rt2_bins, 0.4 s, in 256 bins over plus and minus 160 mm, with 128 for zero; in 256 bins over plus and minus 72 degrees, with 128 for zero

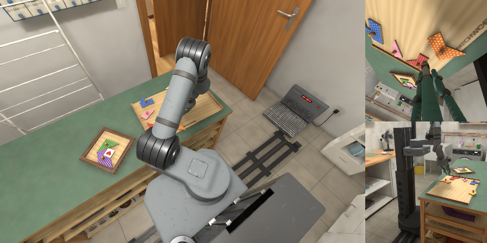R 453 -85 85, 23 47 -85, -35 -78 -52, 29. Base. Camera -3 130 842, 45 -30 -84, -56 -83 0

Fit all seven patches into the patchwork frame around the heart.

0 121 102 121 128 128 119 197 128 128 128
